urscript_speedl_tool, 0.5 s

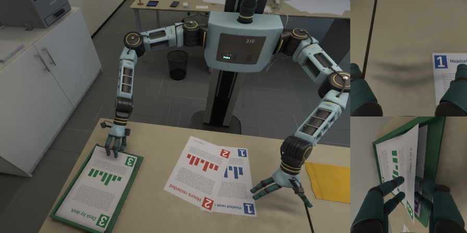R -286 748 413, -21 67 -71, 18 74 64, 15, tips 19 -16 131, 19 15 131, -19 15 131, -19 -15 131. L 374 740 205, -10 86 -51, -99 -3 14, 112, tips 19 93 114, 19 -95 113, -19 -95 113, -19 91 115. Base. Camera 790, -1 77 64, 100 2 0

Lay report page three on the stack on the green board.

speedl(in_tool([0.005, 0.027, -0.071, -0.11, 0.00, 0.01]), a=5) # right
rq_move(217) # right
set_thumb([0.000, 0.000, 0.000]) # right
set_index([0.000, 0.000, 0.000]) # right
set_middle([0.000, -0.002, 0.001]) # right
set_ring([0.000, 0.003, 0.001]) # right
speedl(in_tool([0.000, 0.000, 0.000, 0.00, 0.00, 0.00]), a=5) # left
rq_move(0) # left
set_thumb([0.000, 0.000, 0.000]) # left
set_index([0.000, 0.000, 0.000]) # left
set_middle([0.000, 0.000, 0.000]) # left
set_ring([0.000, 0.000, 0.000]) # left
set_base([0.000, 0.000, 0.000])
